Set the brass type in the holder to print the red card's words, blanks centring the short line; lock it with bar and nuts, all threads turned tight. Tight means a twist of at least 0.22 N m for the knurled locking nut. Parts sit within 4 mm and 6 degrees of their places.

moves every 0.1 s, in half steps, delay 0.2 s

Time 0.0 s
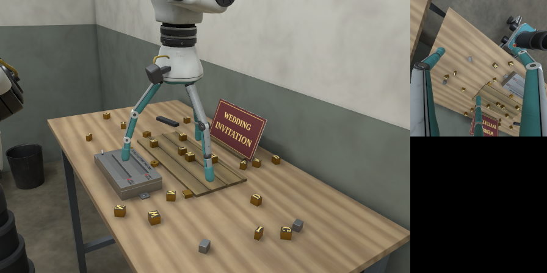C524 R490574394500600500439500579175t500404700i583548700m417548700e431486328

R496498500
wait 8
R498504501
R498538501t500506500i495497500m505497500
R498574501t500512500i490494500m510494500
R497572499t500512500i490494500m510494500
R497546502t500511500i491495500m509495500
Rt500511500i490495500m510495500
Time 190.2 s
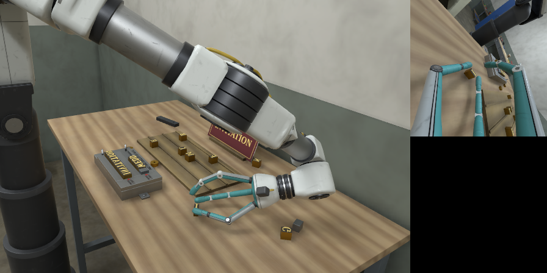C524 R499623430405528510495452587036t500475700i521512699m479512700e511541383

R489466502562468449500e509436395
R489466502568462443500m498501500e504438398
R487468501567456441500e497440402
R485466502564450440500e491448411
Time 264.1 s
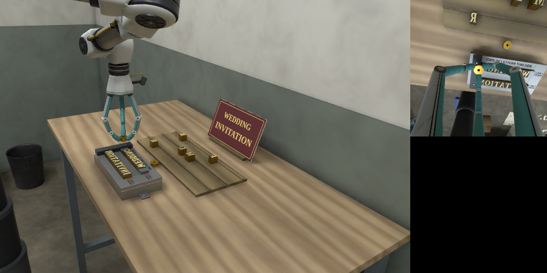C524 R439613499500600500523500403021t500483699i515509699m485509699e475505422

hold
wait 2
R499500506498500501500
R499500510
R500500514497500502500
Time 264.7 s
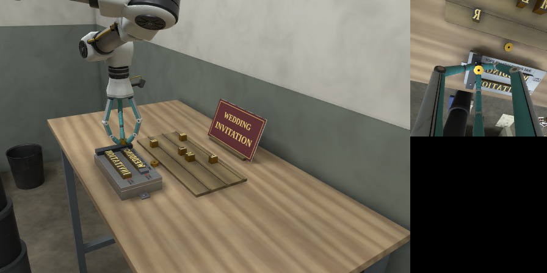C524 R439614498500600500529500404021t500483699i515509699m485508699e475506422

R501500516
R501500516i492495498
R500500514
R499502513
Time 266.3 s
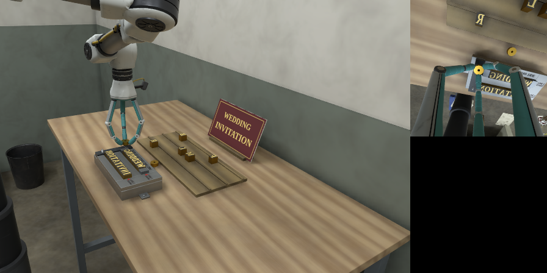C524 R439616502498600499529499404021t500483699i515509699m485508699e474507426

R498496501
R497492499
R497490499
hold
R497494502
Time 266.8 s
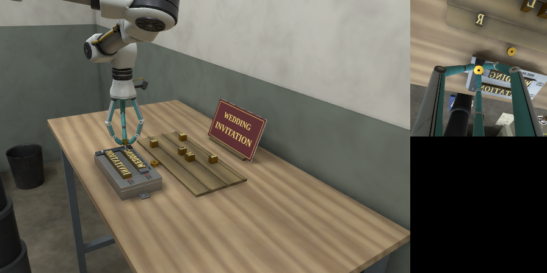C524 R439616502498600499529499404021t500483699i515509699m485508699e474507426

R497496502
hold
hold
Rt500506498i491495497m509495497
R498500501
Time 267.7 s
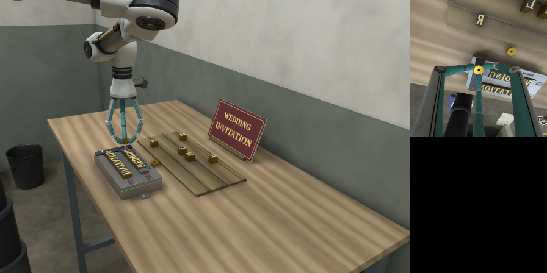C524 R439616502498600499529499404021t500483699i515509699m485509699e474506426

R497512499
hold
hold
hold
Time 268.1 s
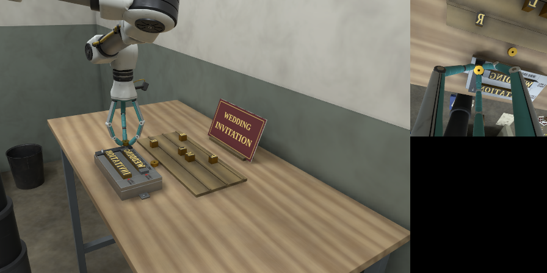C524 R439617502497600499529500404021t500483699i515509699m485509699e474507425

R498498501
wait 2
R497496499501544497500
R497496499501592494500
R497496499501630494500
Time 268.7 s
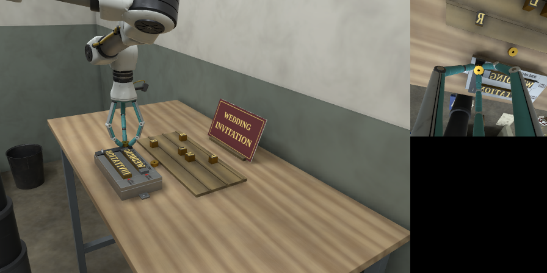C524 R439618502497600499529500404021t500483699i515509699m485509699e474508425

R497496499501646497500
R497496499499650498500i490497497m508493497
R498496501500650500500
R498498501500650500500e491540482
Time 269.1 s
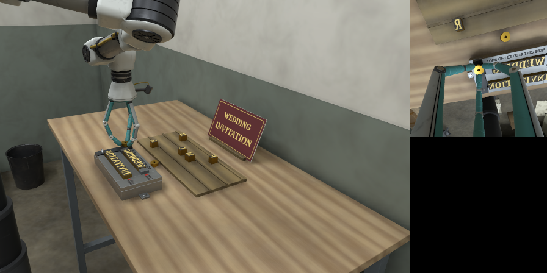C524 R439618502500600500473500404021t500483699i515508699m486510699e473513423

R497496499500650500500
R497496499500652500500m507492497
R498496501500652500500
R498496501500652500500t500505499i489497496
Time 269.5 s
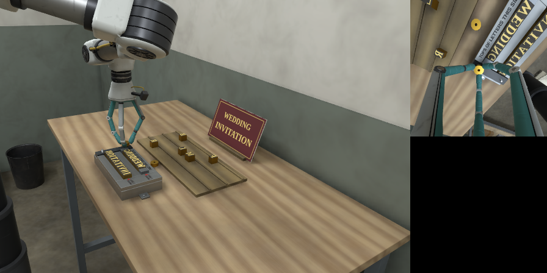C524 R439618502500600501411500454021t500484699i515508699m486510699e472520419

R498496501498652501500
R498496501500652500500e485540484
R498496501500652500500
R498496501500650500500
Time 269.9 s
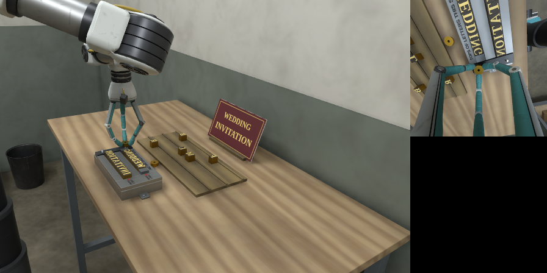C524 R439618502500600501406500535021t500483699i515509699m485509699e469527417

R498498501500650500500
R498498501500652500500
R498496501500652500500e478544488
R498496501500652500500
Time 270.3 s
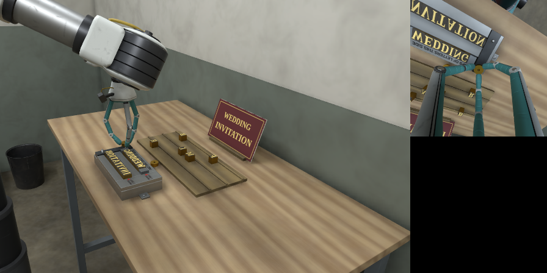C524 R439618502500600501462499592021t500483699i515509699m486509699e466535415

R498496501500650500500
R498496501500650500500
R497496499500652500500
R497496499500652500500e466548491
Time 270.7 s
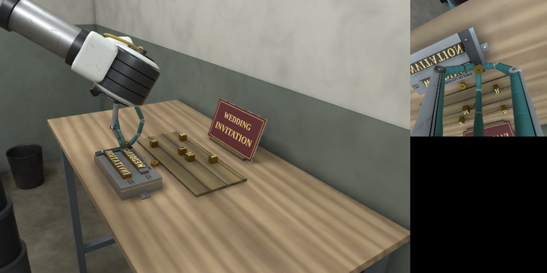C524 R439618502500600500542500591021t500483699i515508699m486508699e462542413

R497498499500652500500
R498496501500650500500
R497496499500650500500t500507498i491498497m506494497
R497496499500652500500e454554498
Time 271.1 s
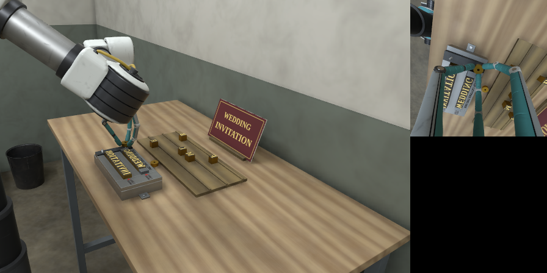C524 R439618502500600500595500530021t500482699i514508699m486508699e457550412

R496496500500644500500
R498498501499606498500
R498496501499560498500i492496497m507494497
hold
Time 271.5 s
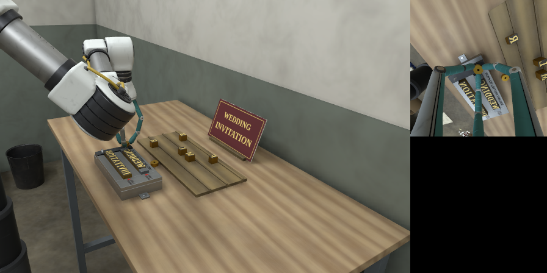C524 R439618502499600500587501451021t500482699i514509699m485508699e449559412

hold
hold
hold
R497490499t500504499i497498499m504497499
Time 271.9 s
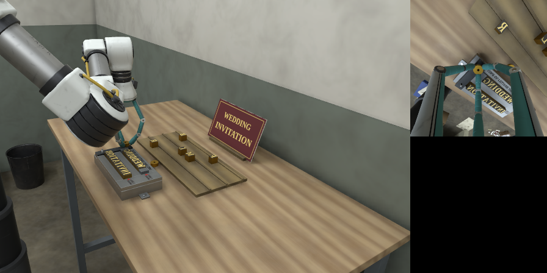C524 R439618502500600500571500430021t500482699i514509698m485508699e447562412

R497484499500492500500t500501500i499500500m500501500
R498480501500454500500t500499500i501501500m499500500
R498480501500408500500t500498500i501501500m499501500e541456498
R496488500500372500500i502501500m498501500e552442496
R496494500500356500500t500503500i500499501m502500500e553438495
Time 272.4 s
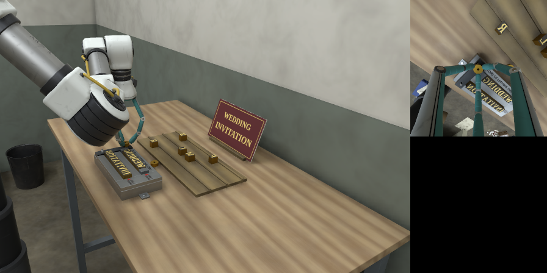C524 R440616502500600500575500434022t500482699i514509698m484508699e447561412

R496498500500350500500t500505500i498498501m504499500
R497498499500348500500t500505500
R497498499500348500500t500503499i497498499m503498499
R497498499500348500500t500511496i487492495m513493495
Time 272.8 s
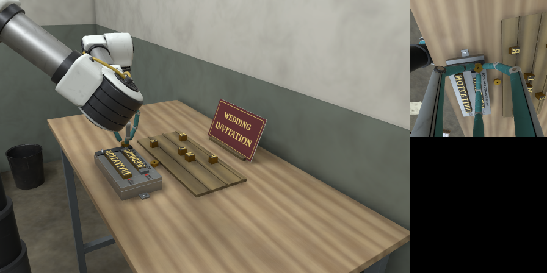C524 R439615502500600500600500500021t500484699i515509699m485508699e455552412

R497498499500348500500t500502499i497498499m502499499e535444504
R497498502500346500500t500506499i492495498m507496498
R498498501500346500500t500494503i506504503m494503503
R497498499500348500500
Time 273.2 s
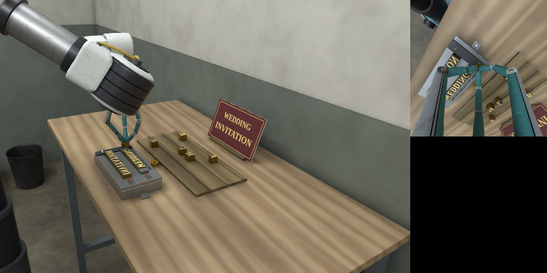C524 R439615502500600501567499574001t500492697i506503697m494503696e461544413

R497498499500348500500
R497498499499348498500e525448510
R498498501499346498500i501500500
R497498502499346498500
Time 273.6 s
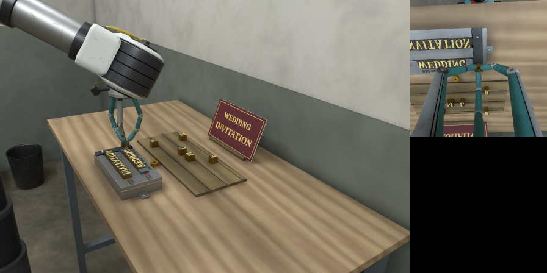C524 R439615502500600501489499599013t500487700i511507699m489506699e465537414

R497498502500348500500
R496498500500348500500
R497498499500348500500
R497496499500346500500e516450511
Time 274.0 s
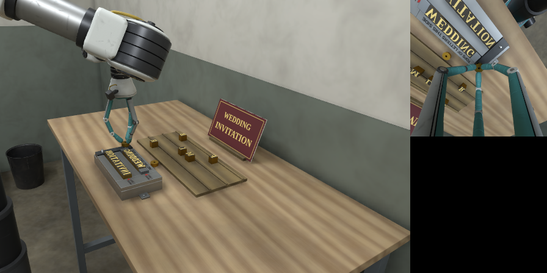C524 R439615502500600500419500558014t500486700i512507699m488506699e469529416

R498496501500346500500
R497496499499348498500
R498498501500348500500
R496500500500348500500
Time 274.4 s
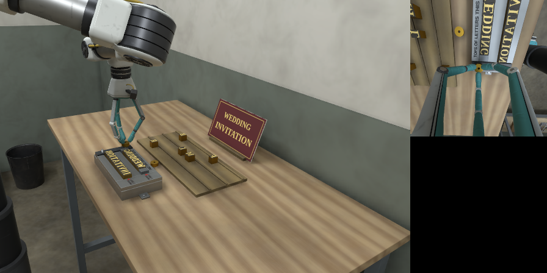C524 R439615502500600500402500479014t500486700i512507699m488506699e471521418

R497502499500346500500e508456516
R497504502500362500500
R498510501500440500500
R497514499500530500500
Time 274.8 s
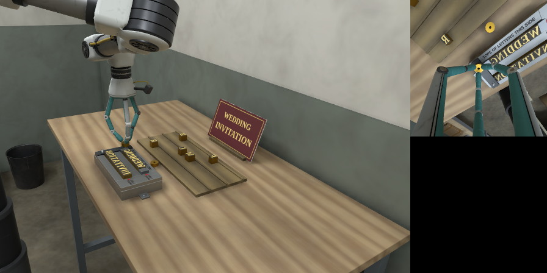C524 R439615501500600500450500413014t500486700i512507699m488506699e473515421

R497512499500602500500
R499512498500638500500m499500501
R499512498500650500500m498500502
R499510498500654500500m497500502
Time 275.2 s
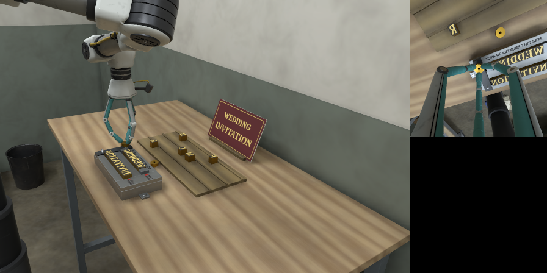C524 R439616502500600500459500409014t500486700i513506699m490507698e473514422

R499510498500654500500i498502501e487548480
R497510499498654501500m496499503
R497512499498654501500t500500499i498503501
R497512499498654501500i497503501m495499503
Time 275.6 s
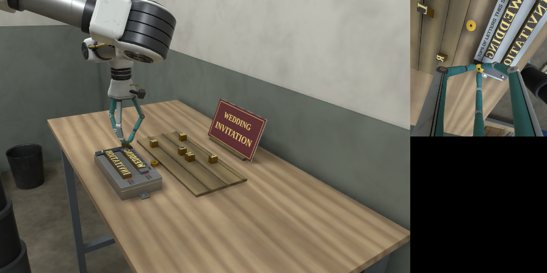C524 R439616502500600501406500466014t500486700i513505699m490507698e471522418

R497512499497654499500
R499512498497656499500i497504500m494501503
R499512498497656499500i497505500e478550483
R499512498498656501500t500500501m493502504e477550482
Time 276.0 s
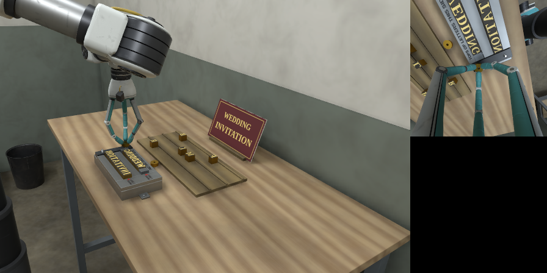C524 R439616502499600501411499546013t500486699i513505699m490506698e469529416

R499512498498654501500e475550483
R498512497498654501500m492503504e473554484
R498512497498654501500i501499500m491503504e470554483
R498512497498654501500i502498500m491504504e469556484
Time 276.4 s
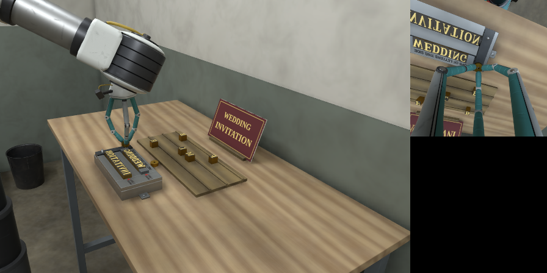C524 R439616502500600501474499597013t500486700i510509699m491505699e466536414

R496512498498654501500i502498500m490504504e464556485
R496512498498654501500m490505504e463558486
R496512498498656501500i500499500e459558488
R496512498498656501500m490505504e456560487
